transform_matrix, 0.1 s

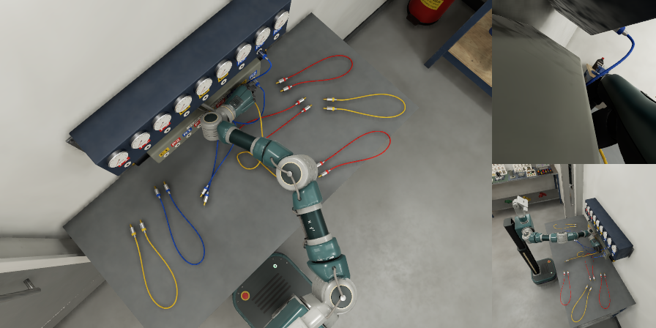R 705 -443 171, 13 -53 -84, 2 -84 54, 9, tips 15 35 124, 22 60 125, 3 58 125, -10 43 56, -22 42 51. Base. Camera 321 -83 1322, 16 -15 -97, -68 -73 0
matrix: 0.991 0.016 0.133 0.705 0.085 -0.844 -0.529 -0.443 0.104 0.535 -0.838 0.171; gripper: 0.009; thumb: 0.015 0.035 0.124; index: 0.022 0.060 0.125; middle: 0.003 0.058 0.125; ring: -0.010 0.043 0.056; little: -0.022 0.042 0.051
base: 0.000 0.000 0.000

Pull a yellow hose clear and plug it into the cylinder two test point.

matrix: 0.991 0.018 0.136 0.709 0.088 -0.844 -0.528 -0.441 0.105 0.535 -0.838 0.170; gripper: 0.000; thumb: 0.021 0.074 0.103; index: 0.020 0.039 0.117; middle: 0.005 0.040 0.115
